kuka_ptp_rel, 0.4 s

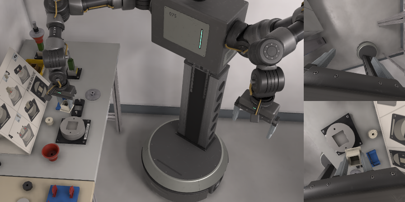R joints 93 41 -113 90 -70 3 119, 546 -349 125, -1 0 -100, 34 -94 0, 35. L joints -12 142 16 110 -65 45 134, 416 445 464, 0 0 -100, 0 -100 0, 110. Torso joints 820. Camera 1184 621 1413, -52 -39 -76, -60 80 0

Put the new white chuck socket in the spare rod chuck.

R: PTP_REL {A1 -2.42, A2 -8.35, A3 -1.67, A4 -8.64, A5 2.77, A6 1.90, A7 -10.23}
R: GRIP(0.0)
L: PTP_REL {A1 0.18, A2 0.20, A3 0.10, A4 0.00, A5 -0.11, A6 0.25, A7 0.04}
SET_torso({t1 -1.5})
